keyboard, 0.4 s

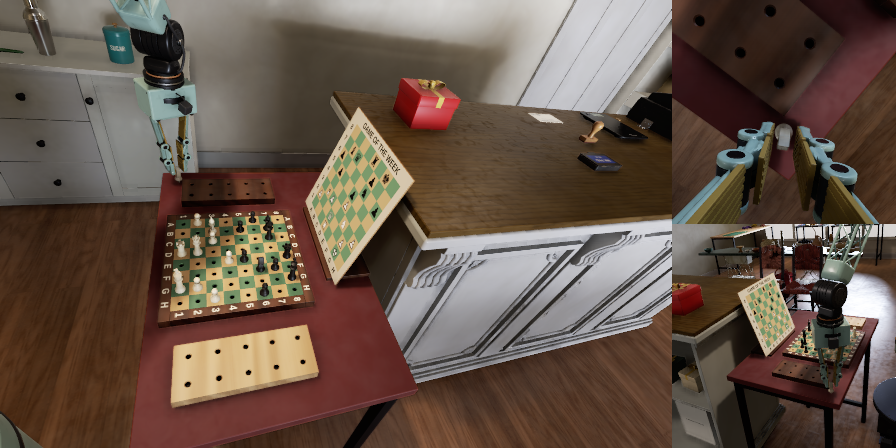R -361 598 853, 0 100 0, -69 0 -72, 22. Base. Camera 662, 12 65 75, 98 -19 0

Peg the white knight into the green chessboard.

> f10 x1
